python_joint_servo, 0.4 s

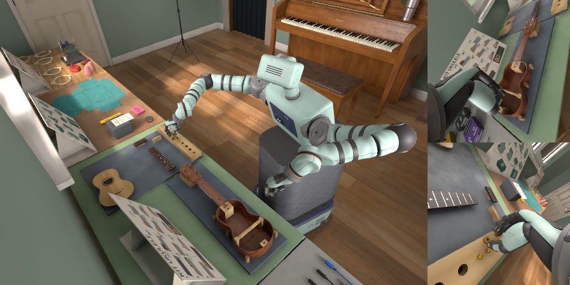R joints 89 70 -62 99 93 -119 138, 638 -317 73, 0 0 -100, 63 -78 0, 21, tips 13 23 105, 20 56 105, 5 56 105. L joints 61 131 -36 124 135 -51 17, 472 354 202, 0 0 -100, -94 35 0, 0, tips 18 -37 68, 15 -41 105, 5 -37 62. Torso joints 91. Base. Camera 885 831 1003, -29 -69 -66, -90 44 -7
right.servo_j([1.550, 1.223, -1.085, 1.729, 1.630, -2.071, 2.414])
right.gripper.move(0.021)
right.move_thumb(0.013, 0.023, 0.105)
right.move_index(0.020, 0.056, 0.105)
right.move_middle(0.005, 0.056, 0.105)
left.servo_j([1.064, 2.286, -0.625, 2.160, 2.361, -0.883, 0.290])
left.gripper.move(0.000)
left.move_thumb(0.018, -0.037, 0.068)
left.move_index(0.015, -0.041, 0.105)
left.move_middle(0.005, -0.037, 0.062)
torso.move(0.091)
base.move(0.000, 0.000, 0.000)

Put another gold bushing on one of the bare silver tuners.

right.servo_j([1.553, 1.219, -1.087, 1.727, 1.631, -2.074, 2.417])
right.move_thumb(0.012, 0.023, 0.105)
right.move_index(0.021, 0.056, 0.105)
left.move_thumb(0.019, -0.037, 0.068)
left.move_index(0.014, -0.041, 0.105)
